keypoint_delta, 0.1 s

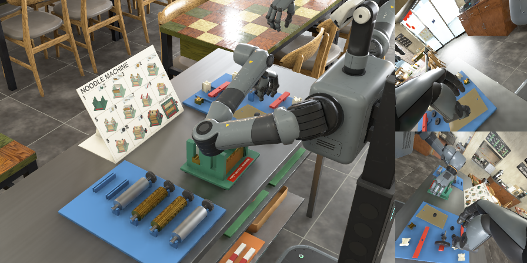R 331 827 1844, 1 100 0, -82 1 -57, 32, tips 16 23 124, 26 71 125, 6 71 125, -15 71 121. L 252 982 1577, 1 100 -1, -74 0 -68, 33, tips 17 -22 123, 26 -71 125, 6 -72 124, -15 -72 121. Base. Camera 1172, 0 59 81, 100 0 0

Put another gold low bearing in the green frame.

R500500500504500503496500497t500500500i500500500m500500500r500500500 L535520533494500502505500504t500500500i500500500m500500500r500500500 B500500500
